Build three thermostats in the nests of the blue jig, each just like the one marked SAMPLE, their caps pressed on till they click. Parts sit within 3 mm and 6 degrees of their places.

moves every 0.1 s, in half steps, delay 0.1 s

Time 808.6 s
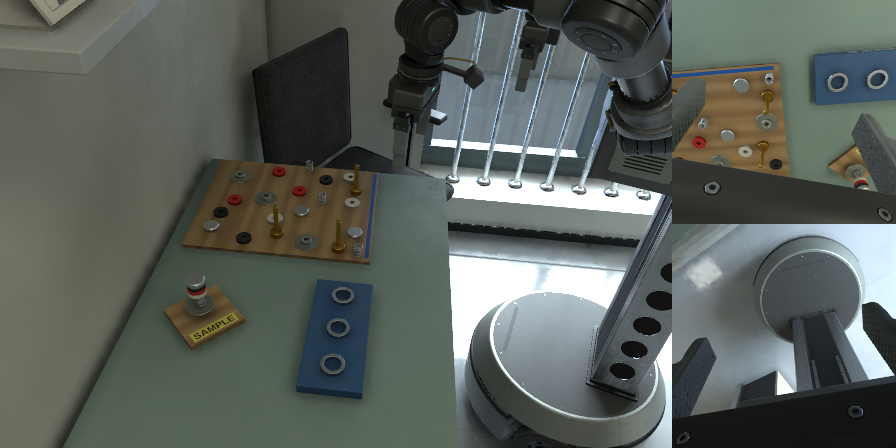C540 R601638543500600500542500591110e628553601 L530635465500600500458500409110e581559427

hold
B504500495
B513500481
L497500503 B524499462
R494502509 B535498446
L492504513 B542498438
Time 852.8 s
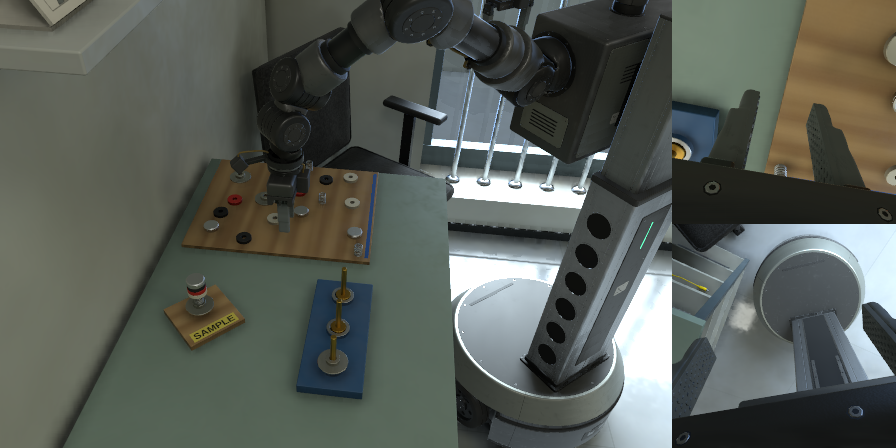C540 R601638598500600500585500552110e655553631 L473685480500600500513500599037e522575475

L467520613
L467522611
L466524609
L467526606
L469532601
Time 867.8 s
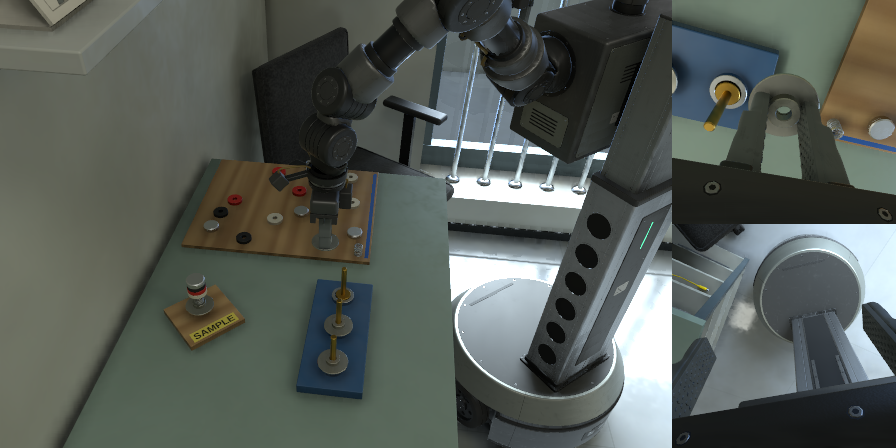C540 R601638598500600500585500552110e655553631 L497680453500600500510500600023e543564462

L539498434
L523502457498502501500
L510504481500502500500
hold
L502500499
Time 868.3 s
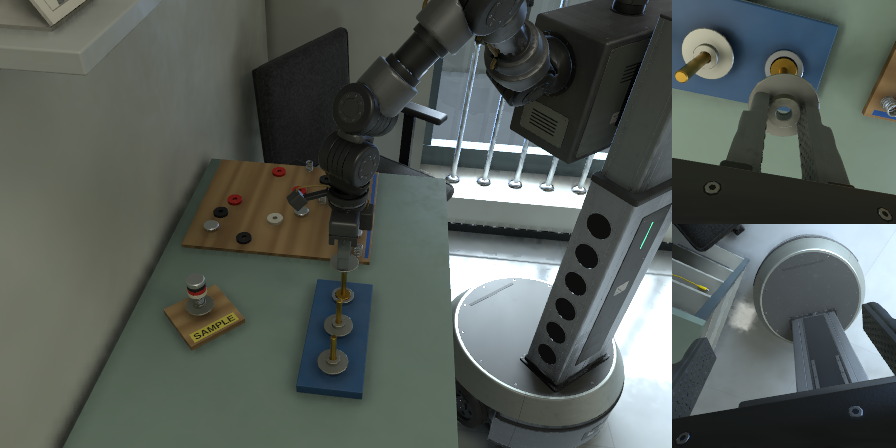C540 R601638598500600500585500552110e655553631 L503680443500600500513500599023e547564459

hold
hold
L499508503
L499516503
L499522503
L500522500
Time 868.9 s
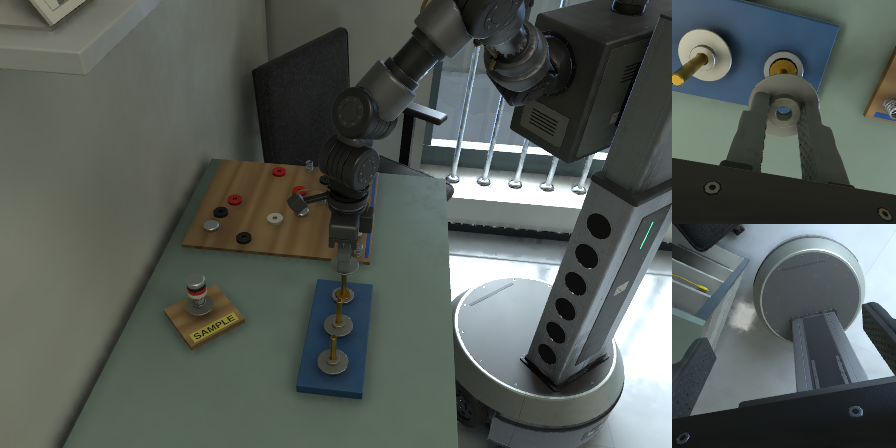C540 R601638598500600500585500552110e655553631 L503683443500600500513500599023e546566458

L500532500
L502550499
L500578500
L500604500
L486512492502500499500
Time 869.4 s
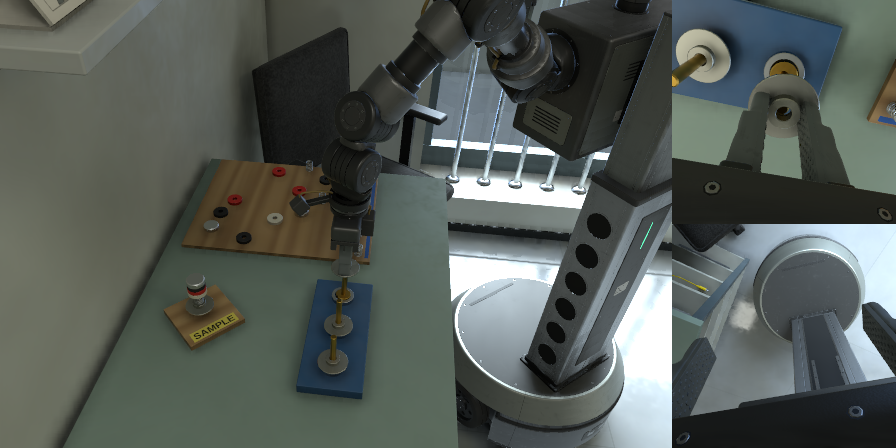C540 R603638599499600499585501552110e655552631 L503684443498600498513502599023e544568458

L491512493499500498500
hold
L500512500500500500500
hold
hold
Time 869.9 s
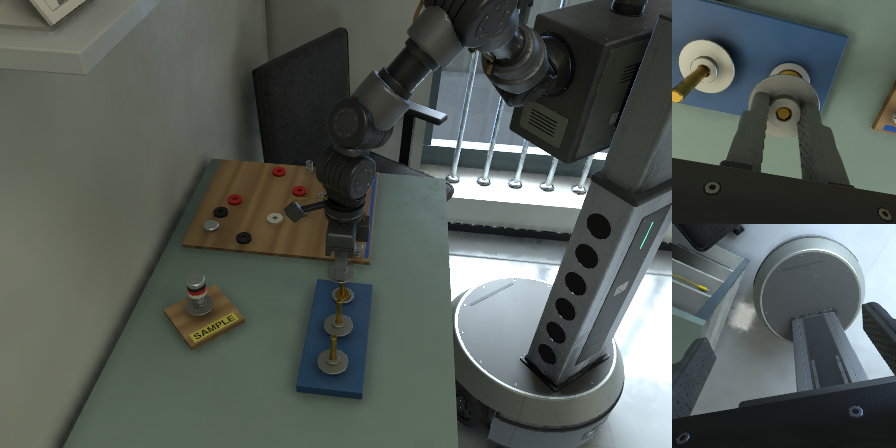C540 R601638598500600500585500552110e655553631 L502686442499600498513502599023e544568458

hold
hold
hold
hold
hold
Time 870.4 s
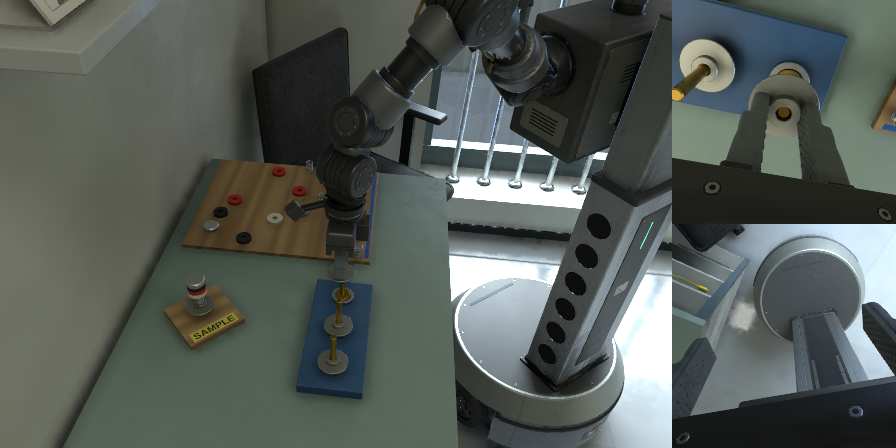C540 R601638598500600500585500552110e655552631 L502686442499600498512502599023e544568458

L505500502
L508500505502500499500
L509502507504500499500
L507504506
L503510503
